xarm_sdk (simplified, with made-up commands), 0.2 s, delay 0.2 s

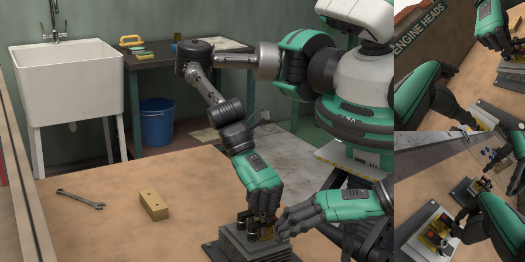R 443 20 915, 0 -1 -100, 3 100 -1, 3, tips 14 32 124, 16 57 126, 6 44 69, -9 40 61, -21 39 55. L 503 189 965, 24 -26 -94, -57 75 -35, 96, tips 15 12 123, 21 -106 124, 4 -106 125, -13 -107 122, -28 -104 102. Base. Camera 1060 577 1441, -58 -72 -38, -78 63 -2
right.set_servo_cartesian([442.5, 20.0, 915.2, -179.7, 0.0, 178.5])
right.set_gripper_position(27)
right.move_thumb(13.9, 32.2, 123.9)
right.move_index(15.9, 56.6, 126.1)
right.move_middle(6.2, 43.7, 68.6)
right.move_ring(-9.4, 39.9, 60.6)
right.move_little(-20.8, 39.4, 54.8)
left.set_servo_cartesian([502.9, 188.8, 965.0, -159.6, 1.9, -142.0])
left.set_gripper_position(850)
left.move_thumb(15.0, 12.0, 123.1)
left.move_index(21.1, -105.6, 124.2)
left.move_middle(4.0, -106.2, 125.3)
left.move_ring(-12.6, -106.9, 121.5)
left.move_little(-28.1, -104.4, 102.2)
base.move(0.0, 0.0, 0.0)

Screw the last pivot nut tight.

right.set_servo_cartesian([442.8, 18.5, 915.9, -179.9, 0.1, 141.0])
right.set_gripper_position(0)
right.move_thumb(16.3, 43.9, 120.4)
right.move_index(18.2, 41.9, 120.7)
right.move_middle(6.3, 43.7, 65.2)
right.move_ring(-9.4, 40.9, 57.1)
right.move_little(-21.0, 40.6, 51.9)
left.set_servo_cartesian([503.1, 188.6, 965.5, -159.6, 2.0, -142.0])
base.move(0.0, -0.1, 0.0)
